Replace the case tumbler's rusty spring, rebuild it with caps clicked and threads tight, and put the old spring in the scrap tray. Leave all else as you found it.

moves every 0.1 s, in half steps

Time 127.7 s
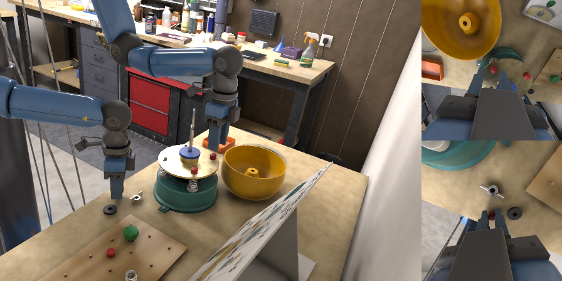C528 R456641421501600500512500401017e378564412 L519606440501600500449501414036e449556480

R500512502500500500500 L491510494
hold
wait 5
R500502500500500500519
hold
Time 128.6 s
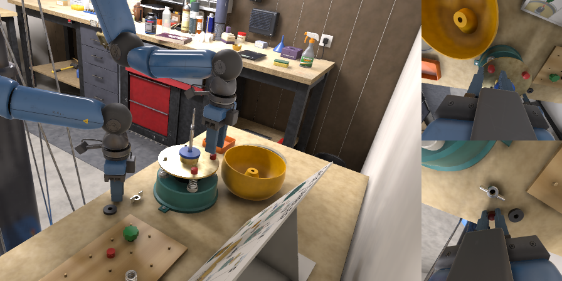C528 R456642422501600500512500401017e378564412 L517607440500600500449500414036e449556480

hold
hold
R500500500
hold
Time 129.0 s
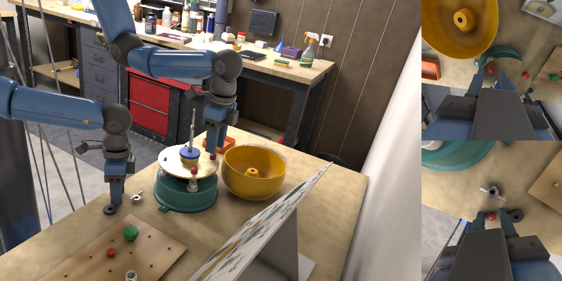C528 R456642421501600500512500401036e378564412 L518607440500600500449500414036e449556480

R498490500 L500504500
R498476500 L500512500
R500468500 L500520502
R500470500 L498526502
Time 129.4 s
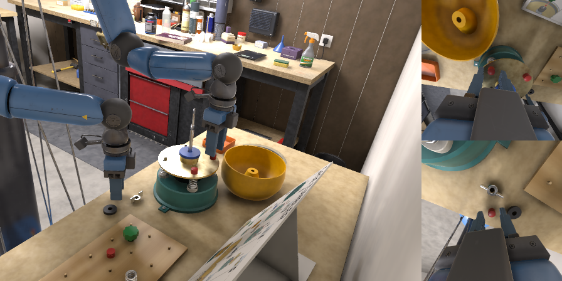C528 R455638421501600500512500401036e377564412 L518610440500600500449500414036e449556480

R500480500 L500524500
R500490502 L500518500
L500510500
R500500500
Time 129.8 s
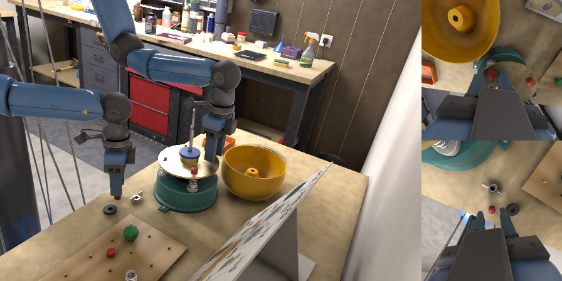C528 R455635422501600500512500401036e377564412 L518614440500600500449500414036e449556480

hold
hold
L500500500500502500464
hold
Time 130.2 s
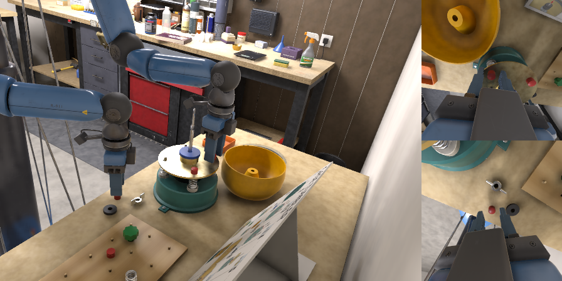C528 R456635422501600500512500401036e377564412 L517614440500600500449500414036e449556480

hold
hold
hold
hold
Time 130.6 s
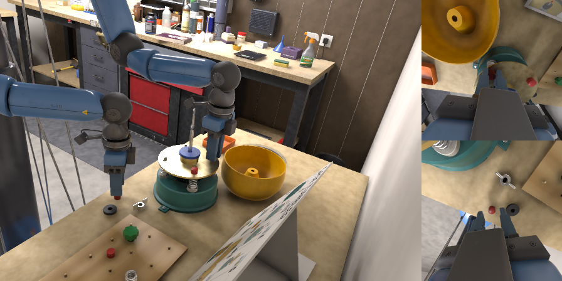C528 R456635422501600500512500401036e377564412 L518614440500600500449500414017e449556480

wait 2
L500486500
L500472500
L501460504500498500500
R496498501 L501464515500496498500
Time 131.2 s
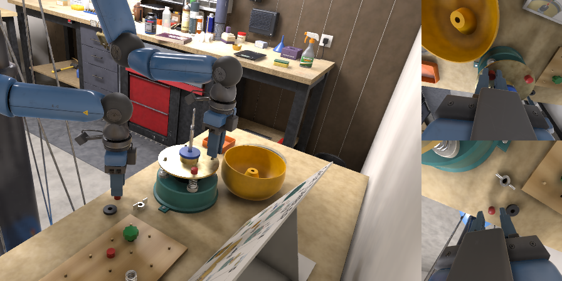C528 R456635421500600500512500401036e377564412 L518610440500600500449500414017e449556480

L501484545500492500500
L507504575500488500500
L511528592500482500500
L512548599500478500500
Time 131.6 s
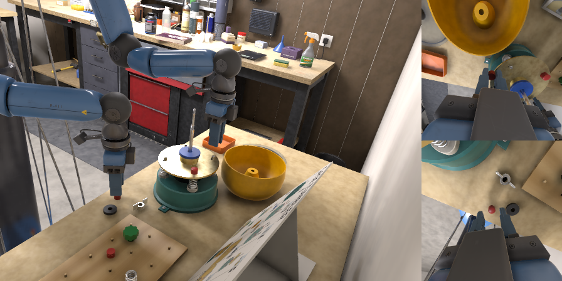C528 R455635422501600500512500401036e377564412 L519610454500600500457500409017e446559487

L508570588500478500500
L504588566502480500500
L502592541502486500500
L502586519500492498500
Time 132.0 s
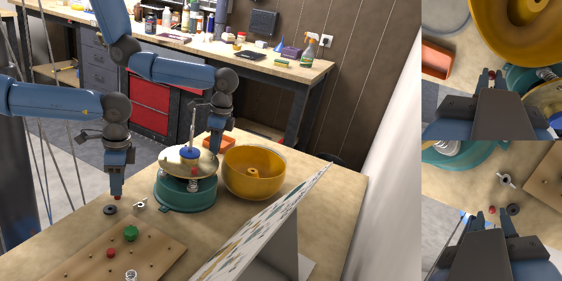C528 R455635422501600500512500401036e377564412 L520628470499600500471500404017e445560492

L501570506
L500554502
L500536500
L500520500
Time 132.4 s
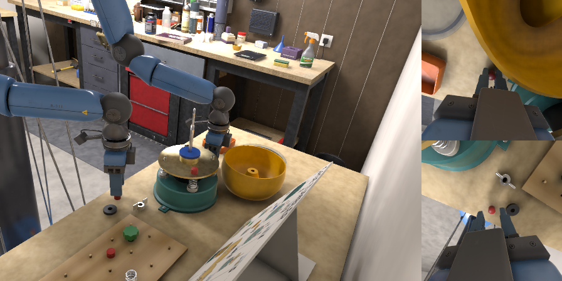C528 R456635421501600500512500401036e377564412 L520641471500600500472500404017e447559492

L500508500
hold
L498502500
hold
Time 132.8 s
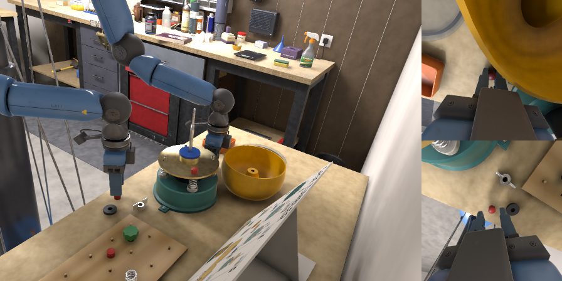C528 R455635422501600500512500401036e377564412 L521642471500600500472500404017e447559492

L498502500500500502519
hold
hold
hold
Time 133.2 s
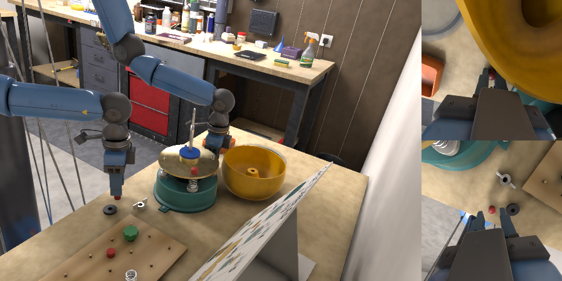C528 R455635422501600500512500401036e377564412 L521642471500600500472500404018e447559492

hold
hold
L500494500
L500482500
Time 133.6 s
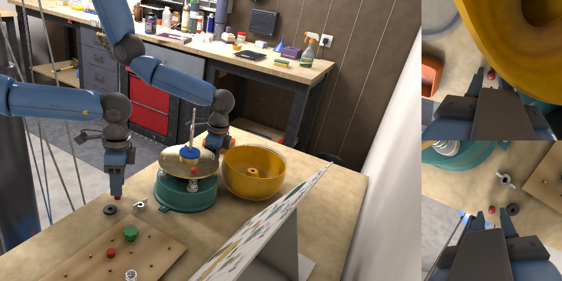C528 R456635422501600500512500401036e377564412 L520642470499600500472500404036e447559492

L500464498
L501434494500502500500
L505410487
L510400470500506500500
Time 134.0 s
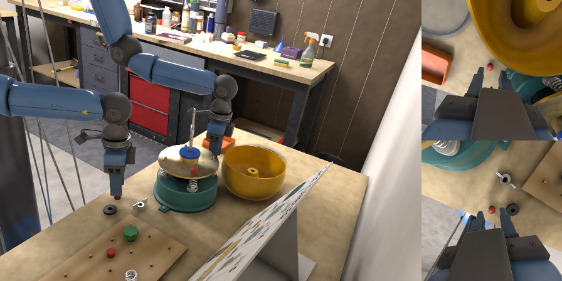C528 R455635422501600500512500401036e377564412 L521631470500600500472499404036e445560492

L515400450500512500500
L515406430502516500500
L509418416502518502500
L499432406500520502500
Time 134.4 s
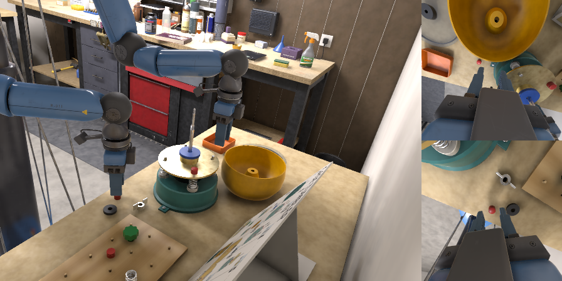C528 R455635422501600500512500401036e377564412 L524610457500600500463500407036e451557485

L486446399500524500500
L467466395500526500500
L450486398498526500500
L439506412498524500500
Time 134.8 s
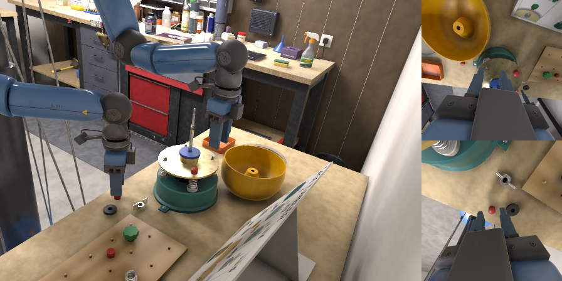C528 R456635422501600500512500401036e377564412 L518600432500600500444500417036e452554476

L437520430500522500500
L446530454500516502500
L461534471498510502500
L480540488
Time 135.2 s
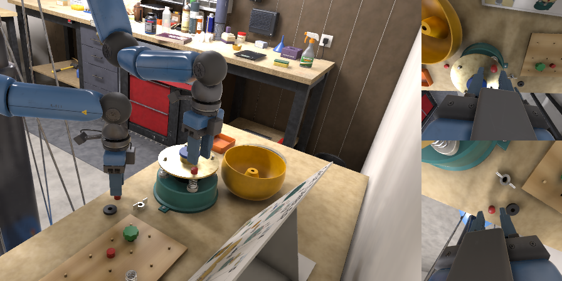C528 R455635421501600500512500401036e377564412 L507605421500600500434500424036e446555472

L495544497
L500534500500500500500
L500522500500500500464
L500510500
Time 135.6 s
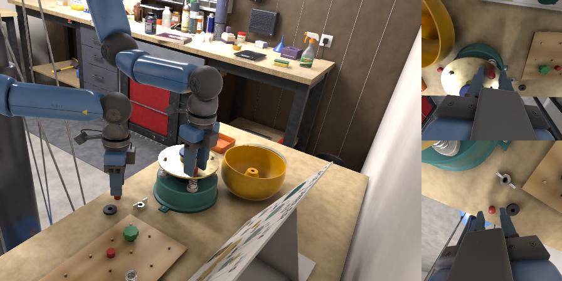C528 R456635422501600500512500401036e377564412 L505613420500600500434500425036e446555473

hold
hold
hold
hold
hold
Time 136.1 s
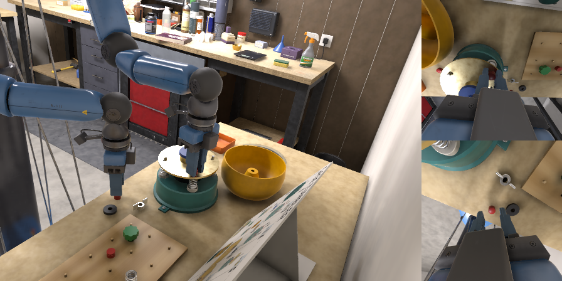C528 R455635422501600500512500401036e377564412 L505614420499600500434499425017e446555473

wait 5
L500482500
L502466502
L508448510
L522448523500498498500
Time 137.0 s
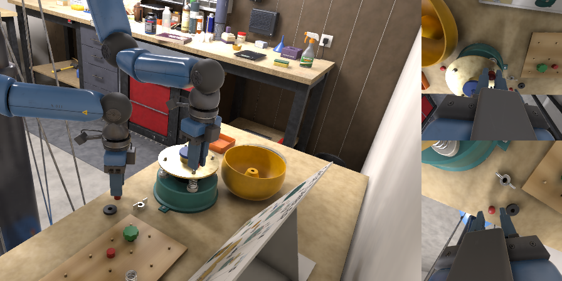C528 R456635421500600500512500401036e377564412 L506609420500600500434499425017e446555473

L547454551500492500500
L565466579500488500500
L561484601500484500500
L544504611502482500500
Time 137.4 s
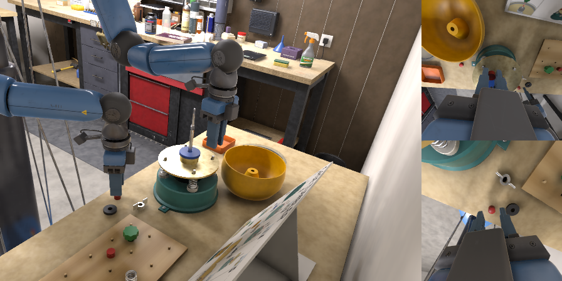C528 R455635421501600500512500401036e377564412 L518600436500600499440499420017e451555478

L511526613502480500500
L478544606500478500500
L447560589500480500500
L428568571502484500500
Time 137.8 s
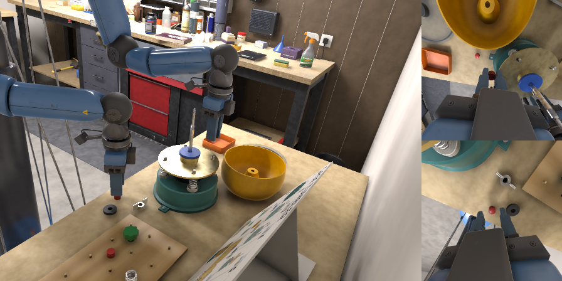C528 R456635422500600500512500401036e377564412 L517608457499600499452499412017e442561490

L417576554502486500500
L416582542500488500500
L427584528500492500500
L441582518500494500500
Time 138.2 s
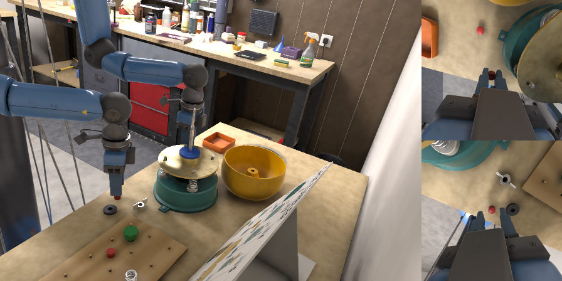C528 R455635422501600500512500401036e377564412 L499625468499600499461499408017e423566498

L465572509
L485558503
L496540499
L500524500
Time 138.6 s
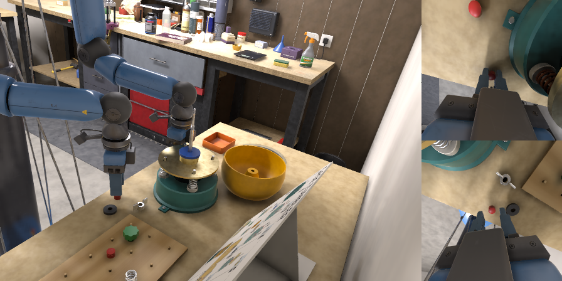C528 R455635422501600500512500401036e377564412 L492641470499600500463499407017e419566499

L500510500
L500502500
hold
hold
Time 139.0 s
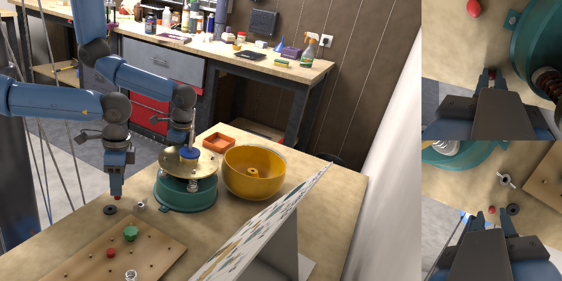C528 R455635422501600500512500401036e377564412 L492642470499600499463499407017e420566499

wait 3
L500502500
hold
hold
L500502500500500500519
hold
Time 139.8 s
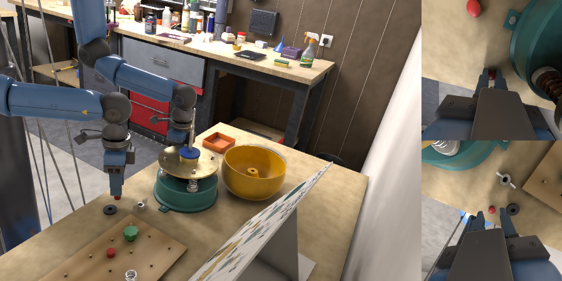C528 R455635422501600500512500401036e377564412 L492642470499600500463499407017e420566499

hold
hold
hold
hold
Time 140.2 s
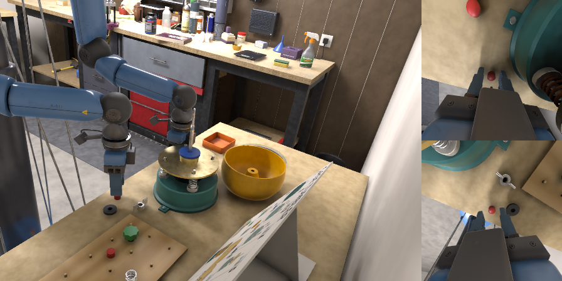C528 R455635422501600500512500401036e377564412 L492642470499600500463499407036e420566499

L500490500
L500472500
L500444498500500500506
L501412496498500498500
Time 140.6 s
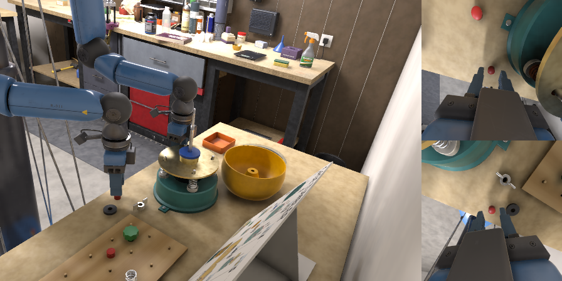C528 R455635422501600500512500401036e377564412 L492633470500600499463499407036e419566499

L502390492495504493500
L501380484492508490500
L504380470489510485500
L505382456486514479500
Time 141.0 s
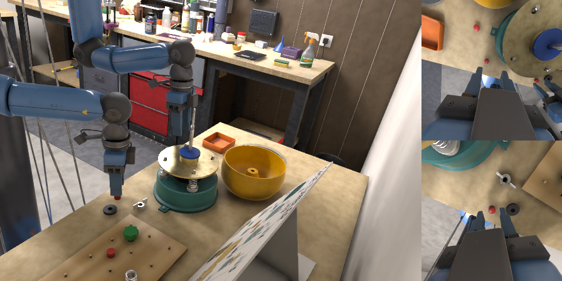C528 R455635422501600500512500401036e377564412 L493607465510599492457497410042e416566500

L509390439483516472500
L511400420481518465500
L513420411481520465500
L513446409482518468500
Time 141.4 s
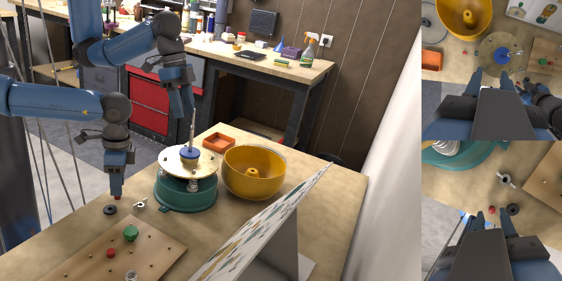C528 R455635422501600500512500401036e377564412 L496587448532592476444498417042e415566500

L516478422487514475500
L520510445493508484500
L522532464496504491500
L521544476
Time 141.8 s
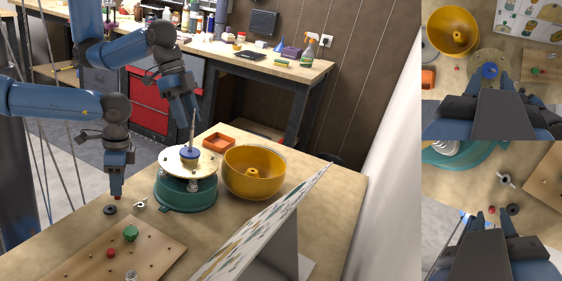C528 R455635422501600500512500401036e377564412 L499589437540587470440500420042e416566499

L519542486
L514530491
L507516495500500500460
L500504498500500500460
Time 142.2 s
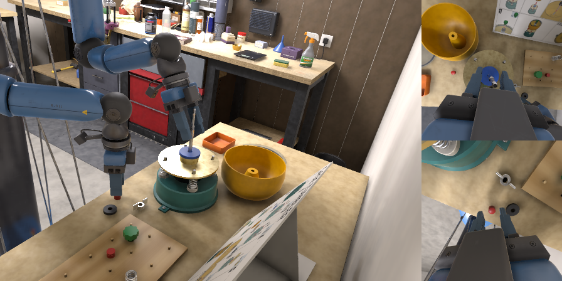C528 R455635422501600500512500401036e377564412 L503596435540587470440500420042e417566498

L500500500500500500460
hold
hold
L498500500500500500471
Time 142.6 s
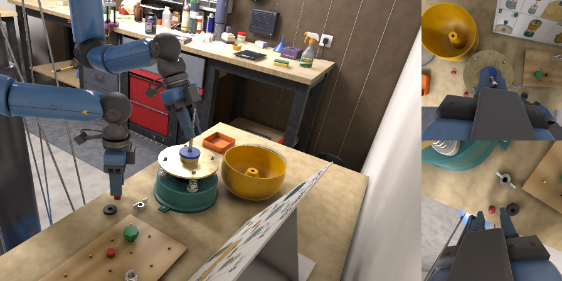C528 R455635422501600500512500401036e377564412 L503596435540586470440500420011e417566498

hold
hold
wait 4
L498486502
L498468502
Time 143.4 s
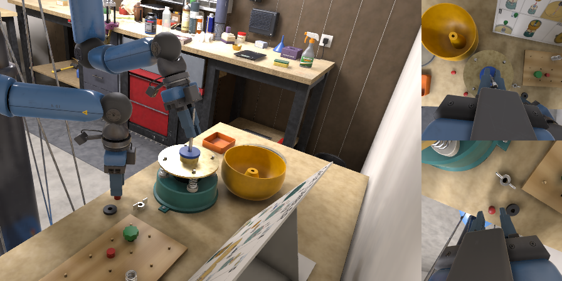C528 R456635421500600500512500401036e377564412 L503595435540587470440500420010e417566498

L498438500
L498416500
L496414501
R500496500500500500506 L500426502
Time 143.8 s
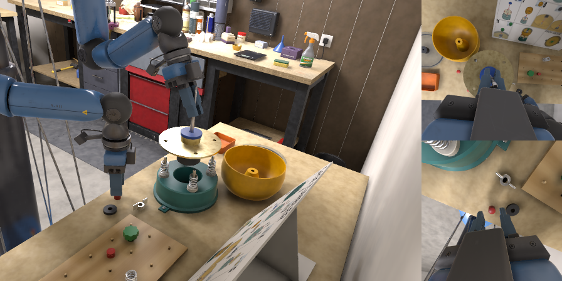C528 R456635422500600500512500401036e377564412 L502579435540587470440500420010e422566495

R506486501500500498500 L511450504498498500500
R513470505501500496500 L528468514
R532446511501498494500 L557480530500496500500
R552424517502498490500 L584486546500492498500
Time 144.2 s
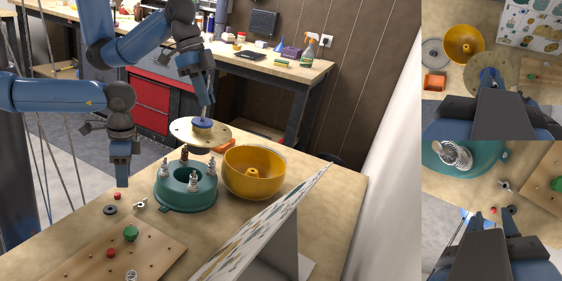C528 R459628423503600501513501401042e378564412 L509574438540587471441499419010e428565492

R565416522503498486500 L601490556500490498500
R574416526502496482500 L608494559500488500500
R582420527502496482500 L607498557500486500500
R588426529502496480500 L599500555500486498500
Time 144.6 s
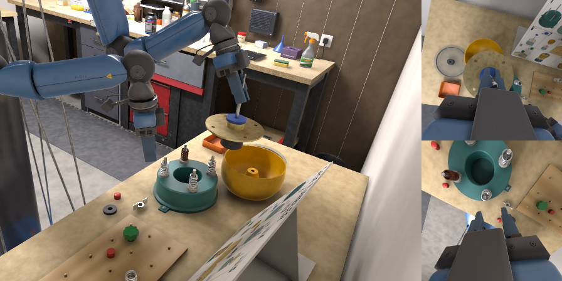C528 R479608429517598503515501401042e388561414 L536575452543587475450500414010e442561491

R588438527502496480500 L582500548500488498500
R584452526504498480500 L564498538500490500500
R574474526504498482500 L542496525
R559494521501498484500 L522494513
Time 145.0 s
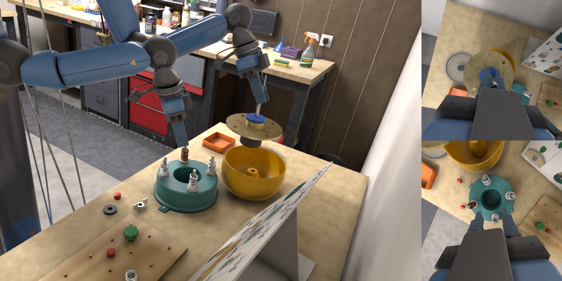C528 R497600435530595506517500402042e400555417 L549576460544587477454500411010e452557491

R534506511500498490500 L507492506
R511512504
R502506500501500496500
R498500500
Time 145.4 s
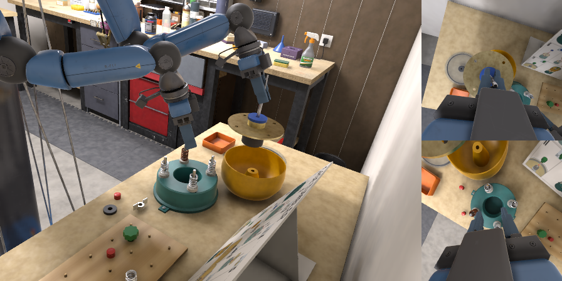C528 R500602436534594506518500402042e402554418 L550576460544587477454500411010e453557491

R496500499
hold
hold
hold
R496496501 L496492499
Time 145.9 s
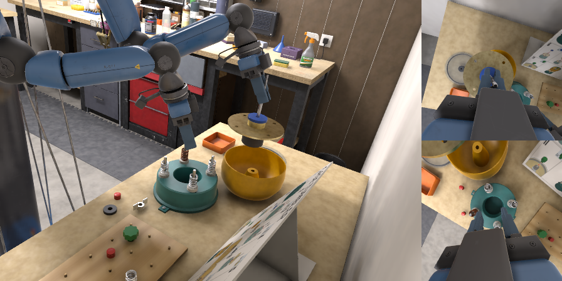C528 R500602436534594506518500402042e402554418 L550576460544587477454500411010e453557491

L494490499
hold
hold
hold
R494496517500498500500
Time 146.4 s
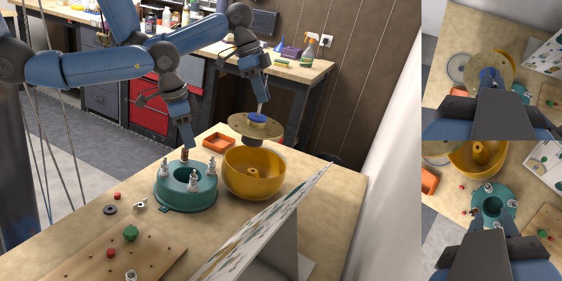C528 R500602436534594506518500402042e402554418 L549575460544587477454500411010e453557491

R492498539500494500500
R487508563500488500500
R484524576500484500500
R488540559500488500500
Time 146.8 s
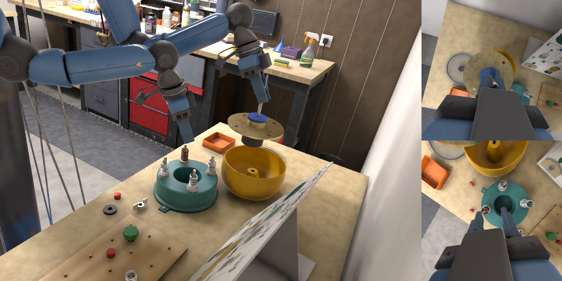C528 R498604448533594509526500403042e401554422 L550576460544587477454500411010e453557491

R494552529500492500500
R496560509
R496558501
R496542499
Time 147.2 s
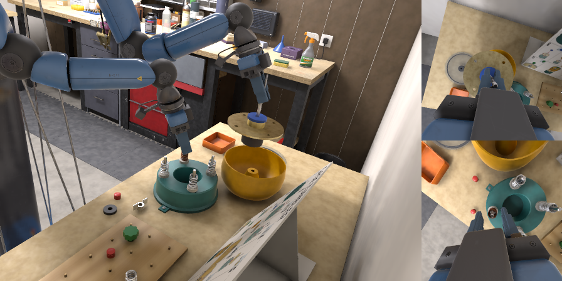C528 R497616452532594510529500404042e402553423 L550576460544587477454500411010e453557491

R498526500
R498512502
hold
hold
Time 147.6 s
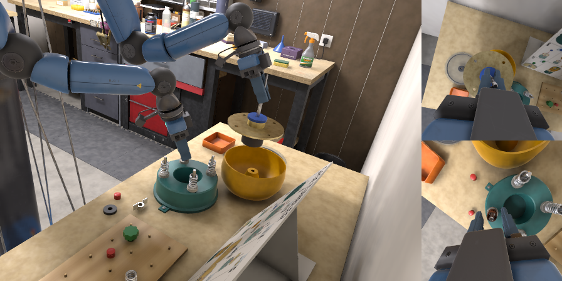C528 R497621452533594510529500404042e402553423 L550576460544587477454500411010e453557491

R496498499500500500460
R496498499500500500460
R498498500500500500460
R498498500500500500460
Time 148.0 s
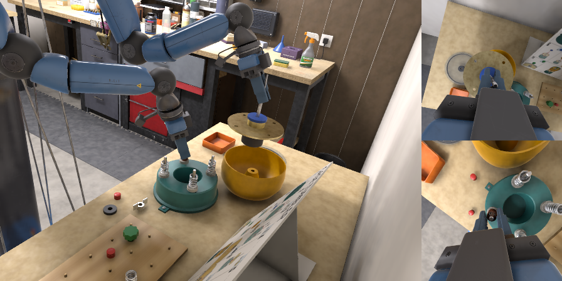C528 R497621452533594510529500404021e402553423 L550576460544587477454500411010e453557491

hold
hold
hold
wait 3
R498482500
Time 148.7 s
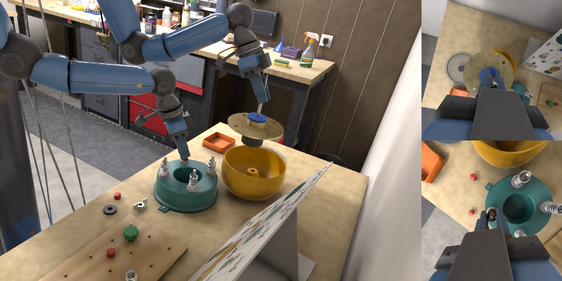C528 R497621452532594510529500404021e402553423 L550576460544587477454500411010e453557491

R498464500
R498446500
R498434502
R493438503
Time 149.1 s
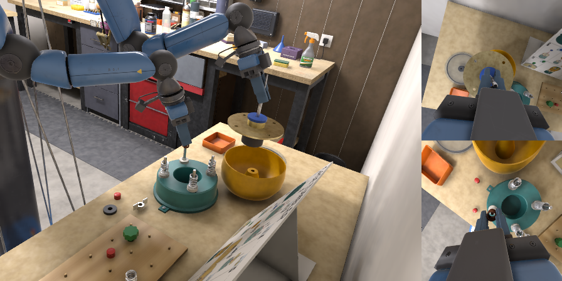C528 R497608452533594510529500404021e401554423 L550576460544587477454500411010e453557491

R488454508500498500500
R470486518500494500500
R451518531500492500500
R442560535500490500500
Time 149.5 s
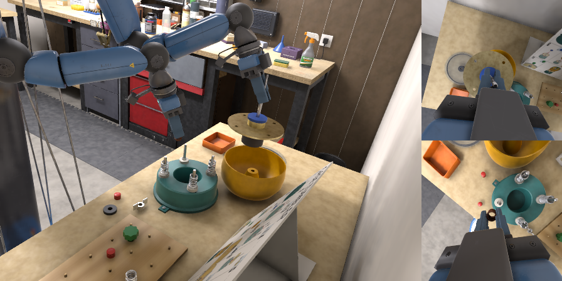C528 R490608457532594511534500406021e397556423 L550576460544587477454500411010e453557491

R442590535500488500500
R452600527500490500500
R465596519
R481580512502498500500
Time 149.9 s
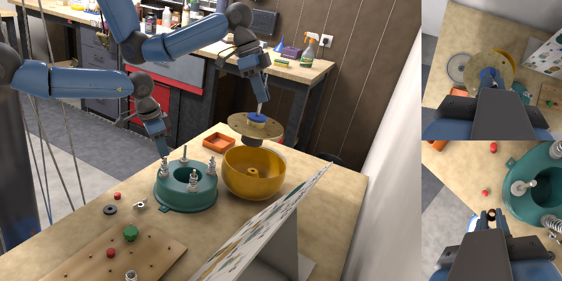C528 R480630462531594513539500408021e390559424 L549575460544587477454500411010e453557491

R491560504
R496538499500498498500
R498522500
R498508500
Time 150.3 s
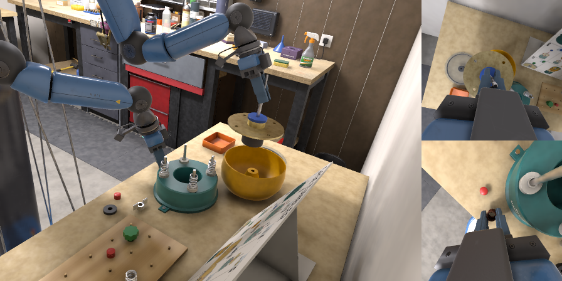C528 R480638463531594514540500408021e392558424 L550576460544587477454500411010e453557491

hold
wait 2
R498500500500500500521
hold
hold
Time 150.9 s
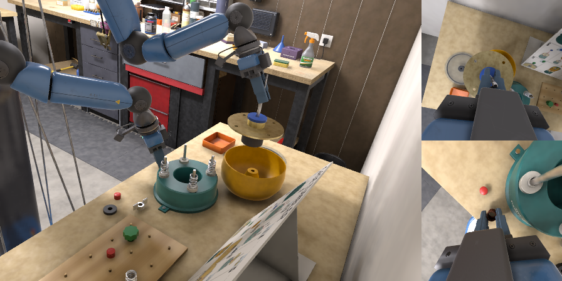C528 R480638462531594514540500408021e392558424 L550576460544587477454500411010e453557491

hold
hold
hold
R498494502
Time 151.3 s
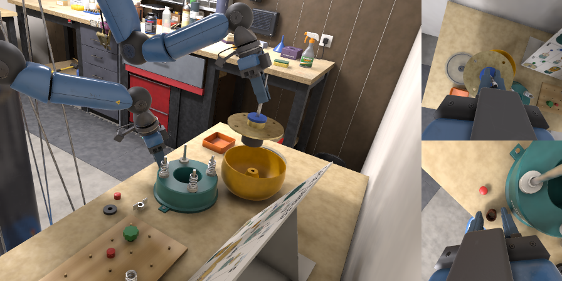C528 R480638462531594514540500408042e392558424 L550576460544587477454500411010e453557491

R498480502
R498466500
R498456500
R495456497500502500500
